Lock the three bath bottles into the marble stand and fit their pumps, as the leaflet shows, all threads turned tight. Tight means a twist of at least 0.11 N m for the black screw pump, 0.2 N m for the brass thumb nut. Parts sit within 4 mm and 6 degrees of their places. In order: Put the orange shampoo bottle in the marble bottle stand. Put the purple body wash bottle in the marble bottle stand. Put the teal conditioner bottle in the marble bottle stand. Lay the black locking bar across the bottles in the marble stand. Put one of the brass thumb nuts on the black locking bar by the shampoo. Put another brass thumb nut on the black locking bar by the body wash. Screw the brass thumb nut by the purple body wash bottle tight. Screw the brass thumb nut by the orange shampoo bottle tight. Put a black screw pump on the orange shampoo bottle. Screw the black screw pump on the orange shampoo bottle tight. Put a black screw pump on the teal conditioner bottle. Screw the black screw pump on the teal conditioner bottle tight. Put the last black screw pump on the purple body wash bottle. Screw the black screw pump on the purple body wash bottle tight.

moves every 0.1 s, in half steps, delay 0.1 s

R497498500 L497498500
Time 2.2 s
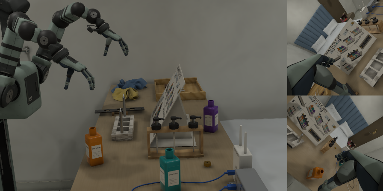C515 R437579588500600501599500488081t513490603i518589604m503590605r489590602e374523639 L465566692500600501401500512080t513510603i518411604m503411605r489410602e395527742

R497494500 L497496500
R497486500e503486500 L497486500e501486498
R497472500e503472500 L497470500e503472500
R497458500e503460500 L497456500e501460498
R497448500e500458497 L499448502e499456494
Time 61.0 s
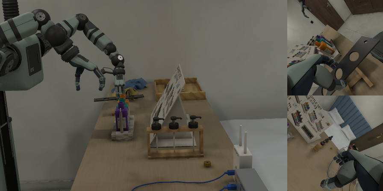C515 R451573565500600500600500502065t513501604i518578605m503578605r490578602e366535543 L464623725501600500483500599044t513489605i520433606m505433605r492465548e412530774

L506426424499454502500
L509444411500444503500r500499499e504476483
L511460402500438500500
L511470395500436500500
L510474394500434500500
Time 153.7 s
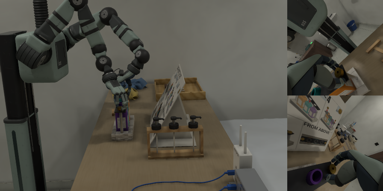C515 R471614634501600500556499417035t512516604i520563605m505563605r492534553e430503658 L472615691500600500599500514033t513484604i519438606m505438605r492466556e456525733

Rr500500502
hold
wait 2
R499484502t500496500i499503500m500503500 L497480500t500503500i500497500m500497500
R500464500t500493500i499507500m500507500 L497460503t500504500i500496500m500496500
R505442491t500492500i500507500m500507500 L500436513500494500500
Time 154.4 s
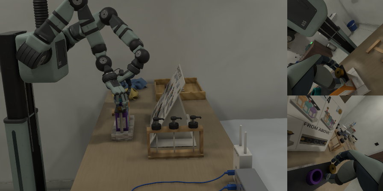C515 R471612634501600500556499417037t513515605i520564605m505564605r492534555e428501658 L472612691500600500599500514036t513485604i519436606m505436606r492466556e455523734

R512432479502502501500i500505500m500505500 L504424527500484500500
R533452454500506500500 L513432557500466500500
R549482431500508500500 L522452583500450500500t500501500
R559502419499508502500 L528466598500442500500
R560508418499510502500 L528470601500440500500e480476613
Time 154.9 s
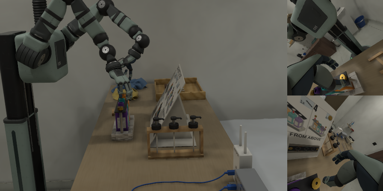C515 R479601623500600500552500415050t512508605i520570605m505570605r492534555e426499648 L475597705500600500591500541041t513487604i519434606m505434606r492466556e451511755

R559508416498510499500 L525468601500440500500
R557508415498510499500 L522466602500440500500
R556508417498510499500 L522466602500440500500
R556508417498508499500 L524468600502440501500
R554508422498508499500 L527468600502440501500
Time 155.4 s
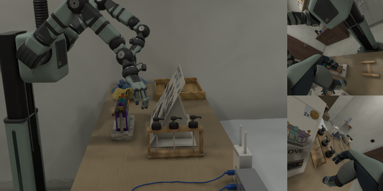C515 R496604602500600500544500410050t512508605i520570605m505570605r492534555e436510638 L482588731501600499556500583041t513488604i519434606m505434606r492466556e440507782

R547508430498508499500 L527468600502440501500
R535506448 L525468598500440500500
R522502464500504497500 L524468600500440500500
R508498484 L524468600500442500500
L525468598502442501500
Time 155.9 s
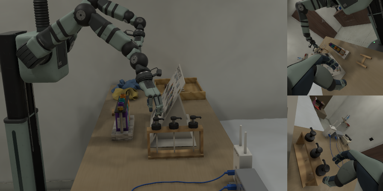C515 R506605588500600500539500408050t513508605i520570605m505570605r492534555e441518633 L490580758500600499504501600041t513488604i519434606m505434606r492466556e425507798

R499500502500500500500 L523472589503446500500
L519476578503452500500e470508527
R498500499 L514480558500464500500
L508486538500476500500
L503492518
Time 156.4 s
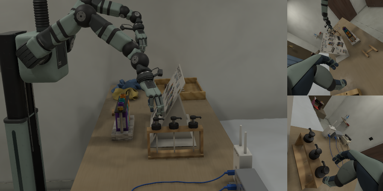C515 R507605588500600500539500408050t513508605i520570605m505570605r492534555e441518633 L495574778500600499463501593041t513488604i519434606m505434606r492466556e417508805

hold
hold
L498498496500500500500
L497498497
hold
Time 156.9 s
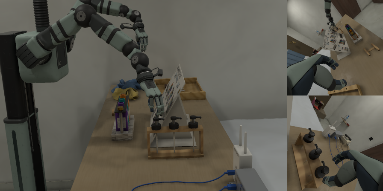C515 R507605588500600500539500408050t513508605i520570605m505570605r492534555e441518633 L495574780500600500460500592041t513488604i519434606m505434606r492466556e417508805

hold
L497498497
R497500497 L497498495
hold
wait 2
R497514500500502500500
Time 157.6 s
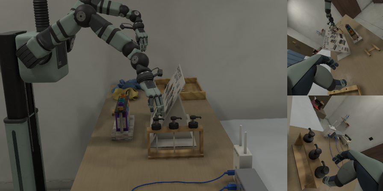C515 R507605587500600500539500408050t513508605i520570605m505570605r492534555e441518633 L495574779500600500460500592041t513488604i519434606m505434606r492466556e417508804

R499528502
R502544501500502500500
R500548500500502500500
R498546499
R497534500
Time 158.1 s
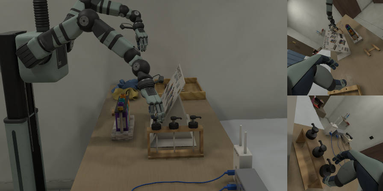C515 R507615588500600500538500407050t513508605i520570605m505570605r492534555e445525632 L495574779500600500460500592041t513488604i519434606m505434606r492466556e417508804

R496518499
hold
L496498499
hold
Rt500502500i500498500m500498500
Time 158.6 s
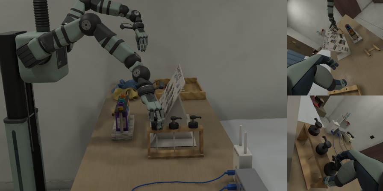C515 R507618588500600500538500407049t513509605i520570605m505570605r492534555e446527632 L495574779500600500460500592041t513488604i519434606m505434606r492466556e417508805

Rt500505500i500494500m500495500
Rt500509500i500491500m500492500
Rt500511500i500490500m500490500
Rt500511500i500489500m500489500
Rt500503500i500498500m500497500
Rt501507498i499498499m500498499r500500499
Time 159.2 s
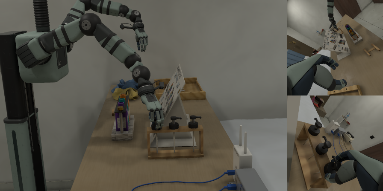C515 R507618588500600500538500407031t512516605i520559606m505560606r492534555e446527632 L495574779500600500460500592041t513488604i519434606m505434606r492466556e417508805

Rt502516495i499495498m500495497r500500497
Rt502521494i499492498m500492497
Rt501519495i499491498
Rt501520495i499488498m500489497r500500498
Rr500500498
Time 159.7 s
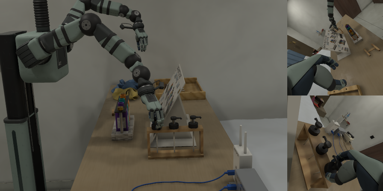C515 R507618588500600500538500407029t513519604i520560605m505561605r492534552e446527632 L495574779500600500460500592041t513488604i519434606m505434606r492466556e417508805

Rt501520494r500500498
R498496499i499490497r500500498
R498480499
R498460499t502521494r500500498
R497432500
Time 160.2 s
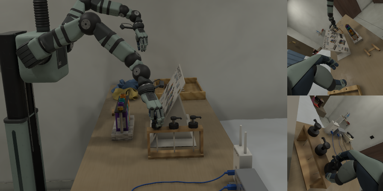C515 R507614588500600500538500407029t512519604i520559605m506560605r492534549e445524632 L495574779500600500460500592041t513488604i519434606m505434606r492466556e417508805

R497410500
R498394499r500501499
R497394503500498500500
R492408519500482500500
R485430537500462500500
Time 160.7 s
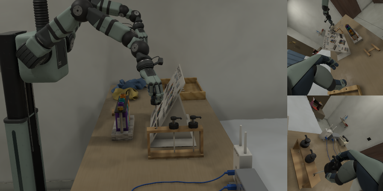C515 R507590590500600500542500409029t512519604i521559605m506560605r492535548e436510635 L495574779500600500460500592041t513488604i519434606m505434606r492466556e417508805

R478458552502446501500t503521494r500501499
R473482561502436501500
R472494565500432500500
R473496564501432498500
R473496564501432498500
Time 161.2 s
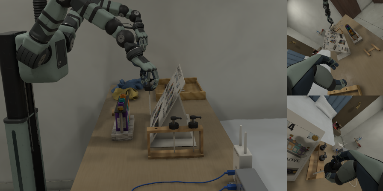C515 R500584605500600499584499446029t513519604i521559605m506560605r492536547e422497634 L495574779500600500460500592041t513488604i519434606m505434606r492466556e417508804

R473496564502432501500
R472496565502432501500
R473496564500432500500
R473496564500432500500
R473496564500432500500
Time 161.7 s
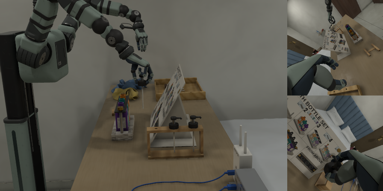C515 R493583623500600499600500506029t513519604i521559605m506560605r492536547e413493628 L495573779500600500460500592041t513488604i519434606m505434606r492466556e417508804

R472494565502432501500
R472496565502432501500
R473496564500432500500
R472496565500432500500
R474496566502432501500
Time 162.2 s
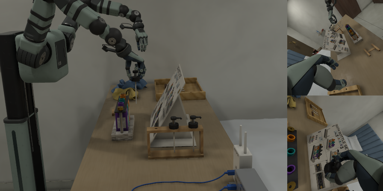C515 R486582640501600499578500563029t513519604i521559605m506560605r492536547e412494625 L495574779500600500460500592041t513488604i519434606m505434606r492466556e417508804

R474496566502432501500
R474496566501432498500
R474496566501432498500
R472496565502432501500
R472496565502432501500
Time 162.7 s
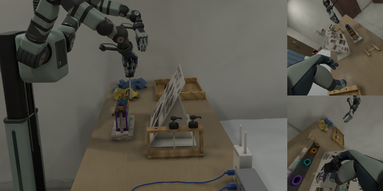C515 R480581658501600500526500597029t513519604i521559605m506560605r492536547e418496627 L495574779500600500460500592041t513488604i519434606m505434606r492466556e417508804

R472496565500432500500
R474494566500434500500
R473494564500436500500
R474496559502440501500
R480498546502452501500
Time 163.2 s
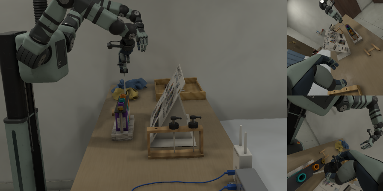C515 R473580675500600500467500594029t513519604i521559605m506560605r492536547e427500635 L495574779500600500460500592041t513488604i519434606m505434606r492466556e417508804

R486498530501466498500
R491498514501482498500
hold
hold
hold
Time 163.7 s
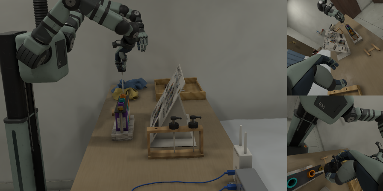C515 R472580679501600500452500588029t513519604i521559605m506560605r492536547e429502637 L495574779500600500460500592041t513488604i519434606m505434606r492466556e417508804

hold
R494500501
R492502501
R492506501501500498500
R496508499
R497510497
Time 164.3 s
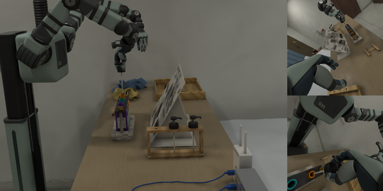C515 R471581680501600501452500588029t513519604i521559605m506560605r492536547e429502638 L495574779500600500460500592041t513488604i519434606m505434606r492466556e417508804

R497514497
R497530497
R496544499
R496550499
R498552499
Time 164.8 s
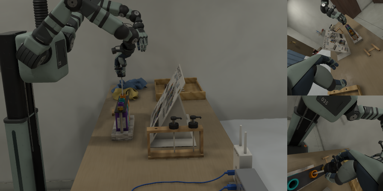C515 R471589680501600501452499588029t513519604i521559605m506560605r492536547e432504640 L495574779500600500460500592041t513488604i519434606m505434606r492466556e417508804

R497552497
R497548497
R497530497
hold
R496500499
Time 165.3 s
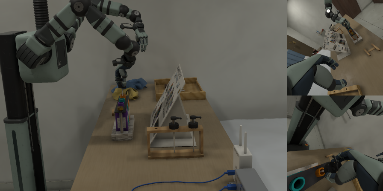C515 R471600679501600501452499588029t513519604i521559605m506560605r492536547e436509642 L495574779500600500460500592041t513488604i519434606m505434606r492466556e417508804

hold
hold
hold
R498510499
R498520499
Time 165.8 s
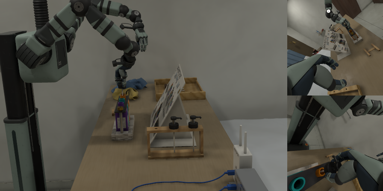C515 R471600680501600501452499588029t513519604i521559605m506560605r492536547e436509643 L495574779500600500460500592041t513488604i519434606m505434606r492466556e417508804

R500526497502498501500
R500526497
R497524497501500498500
R497516497
R497508497
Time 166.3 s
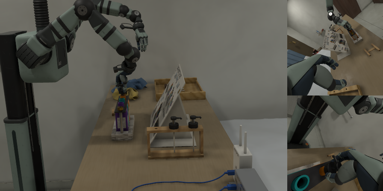C515 R471607679501600502452499588029t513519604i521559605m506560605r492536547e439512643 L495574779500600500460500592041t513488604i519434606m505434606r492466556e417508804

hold
hold
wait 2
R497500500
R497502500499500502500
R497508500
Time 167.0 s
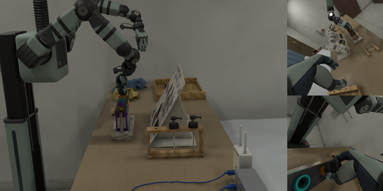C515 R471608680501600502452499588029t513519604i521559605m506560605r492536547e440513644 L495574779500600500460500592041t513488604i519434606m505434606r492466556e417508804

R498512499
R497514497
R497514497t501520495i498489498m499489496
R498514496
hold
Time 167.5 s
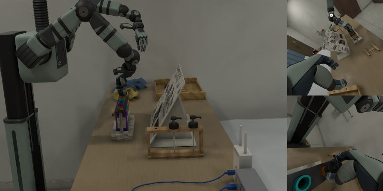C515 R471609680501600501452499588028t513519604i520560605m505560605r492536547e441514644 L495573779500600500460500592041t513488604i519434606m505434606r492466556e417508804

R498512496
hold
hold
R497494497
R498474499
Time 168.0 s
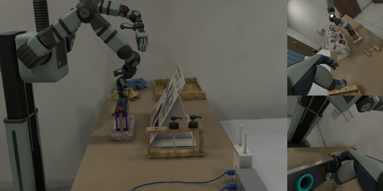C515 R471610679500600501452499588029t513518605i520559605m505559605r492536547e441515644 L496574779500600500460500592041t513488604i519434606m505434606r492466556e417508804

R497476500
hold
hold
hold
R498502496500502500500
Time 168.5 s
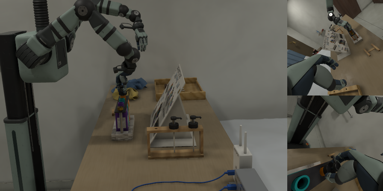C515 R471607680500600501452499588029t513518605i520559606m505559605r492536547e440513644 L495573779500600500460500592041t513488604i519434606m505434606r492466556e417508804

R500502497
hold
R496498499
hold
R497496497500500503500
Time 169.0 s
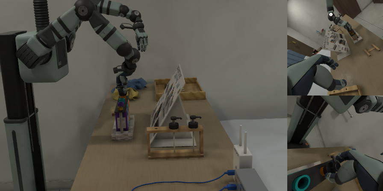C515 R471607680500600501452499588029t513518605i520559606m505559605r492536547e439513644 L495574779500600500460500592041t513488604i519434606m505434606r492466556e417508804

R498498496502500504500
R500504497502498504500t500521494i498489497m501491497
R497510497t500518495i499491497m501492497
R496512499500500500500t500515497i499492498m501494498
R496512499t501515496
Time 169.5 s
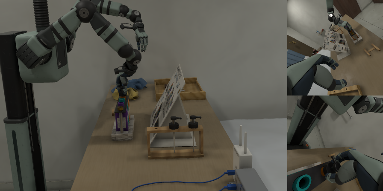C515 R471609679498600502452497588029t512518605i520559605m506560605r492536547e441515643 L495574779500600500460500592041t513488604i519434606m505434606r492466556e417508804

hold
R498502499
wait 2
Rt502517496i498491498m499492498
Rt502518496
hold
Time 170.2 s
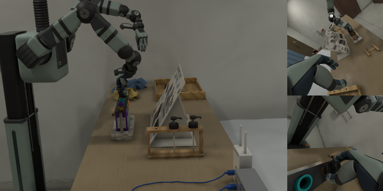C515 R471610680498600502452497588029t512518604i520559605m505560605r492536547e441515643 L495574779500600500460500592041t513488604i519434606m505434606r492466556e417508804

Rt503520495i499490497m500491497
R498500499500504500500t503522494i499489497m500490496
R498502499500524500500
R497502500500548500500
R497502500500570500500
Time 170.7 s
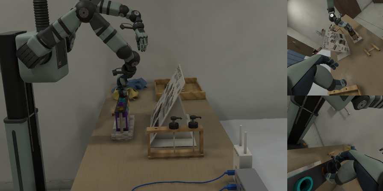C515 R471610680498600502468498595029t513518604i520559605m505559604r492536547e440513642 L495574779500600500460500592041t513488604i519434606m505434606r492466556e417508804

R498502499501586498500
R498500499501596498500
R498500499502596501500
R498500499502596501500
R498500499501596498500
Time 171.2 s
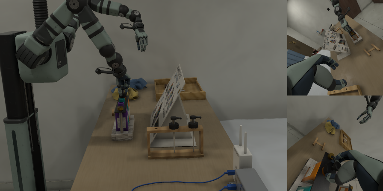C515 R471610680500600503548497588029t513518604i520559605m505559604r492536547e432504640 L495573779500600500460500592041t513488604i519434606m505434606r492466556e417508804

R499500502501598498500
R499500502500596500500e477476582
R497500503500594500500e481486573
R497500503500590500500e492500560
R496502502503588500500e504514555
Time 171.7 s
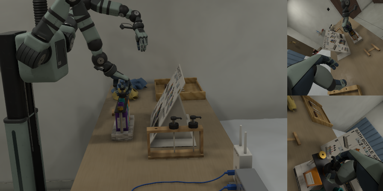C515 R471610680502600501598498521029t512518604i520559605m505559604r492536547e426499657 L495574780500600500460500592041t513488604i519434606m505434606r492466556e418508804

R496502502502590501500e520528548
R496502502500594500500e540542533
R496504502500596500500e551556524
R497504500500588500500e538550529
R494504501500574503500e526540532
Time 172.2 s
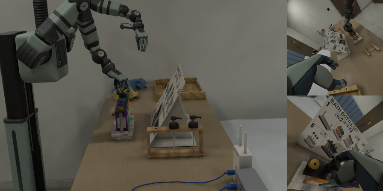C515 R471610679504600499583496444029t512518604i520559605m505559604r492536547e433508665 L495574779500600500460500592041t513488604i519434606m505434606r492466556e417508804

R494504501500546503500
R494504501500520503500
hold
hold
Rt504519495i498490497m500492498
